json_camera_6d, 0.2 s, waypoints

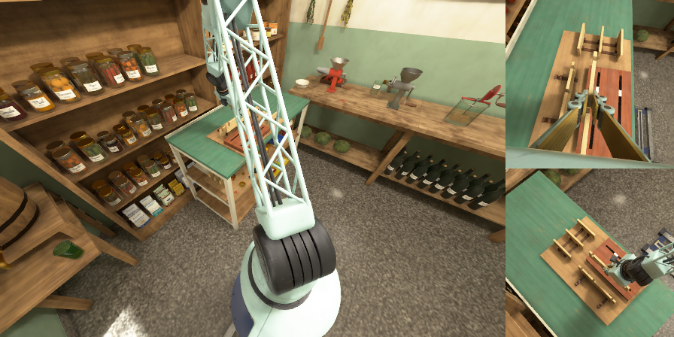R -91 -364 1150, 26 31 91, 81 44 -38, 9. Camera 768, 0 -67 -74
{"arm": {"position": [-0.091, -0.364, 1.150], "rotation": [0.522, -0.841, 0.143, 0.813, 0.441, -0.380], "gripper": 0.009}}

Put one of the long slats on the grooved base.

{"arm": {"position": [-0.071, -0.334, 1.160], "rotation": [0.526, -0.837, 0.151, 0.807, 0.435, -0.399], "gripper": 0.000}}
